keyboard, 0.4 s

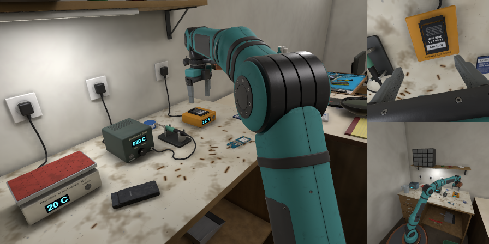R 45 294 896, 0 100 1, 69 0 72, 90. Camera 424, -3 41 91, 100 8 0

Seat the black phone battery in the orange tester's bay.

esc
